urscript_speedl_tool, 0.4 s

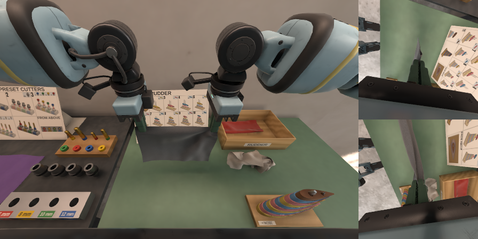R 104 260 247, 0 100 -1, -4 1 100, 3. L -109 258 244, 1 100 0, -3 0 100, 3. Base. Head 0 43. Camera 588, 0 68 73, 100 0 0

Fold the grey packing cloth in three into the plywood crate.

speedl(in_tool([0.000, 0.000, 0.000, 0.00, 0.00, 0.00]), a=5) # right
rq_move(243) # right
speedl(in_tool([0.000, 0.000, 0.000, 0.00, 0.00, 0.00]), a=5) # left
rq_move(243) # left
set_base([0.031, -0.124, 0.005])
set_head([0.00, 0.00])
